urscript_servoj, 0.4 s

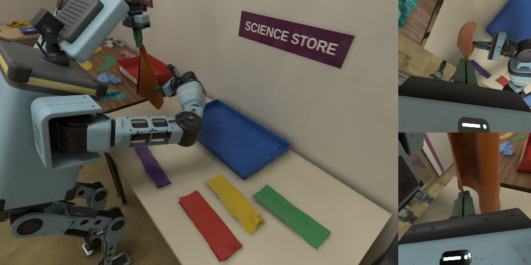R joints 104 24 -73 80 138 -73 -74, 487 30 197, -47 80 -38, 86 51 1, 2. L joints 162 19 -98 80 128 -103 82, 471 78 410, 0 -1 -100, 33 -95 0, 2. Torso joints 368. Base. Camera -14 -845 714, 54 58 -62, 74 -67 2
servoj([1.8209, 0.4208, -1.2713, 1.4018, 2.4028, -1.2691, -1.2932]) # right
rq_move(251) # right
servoj([2.8236, 0.3294, -1.7066, 1.3985, 2.2420, -1.7891, 1.4302]) # left
rq_move(251) # left
set_torso([0.368])
set_base([0.000, 0.000, 0.0000])

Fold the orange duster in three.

servoj([1.9101, 0.4905, -1.3239, 1.4672, 2.3840, -1.2640, -1.1964]) # right
rq_move(248) # right
servoj([2.8019, 0.3269, -1.6763, 1.3765, 2.2167, -1.8141, 1.2557]) # left
rq_move(248) # left
set_torso([0.366])
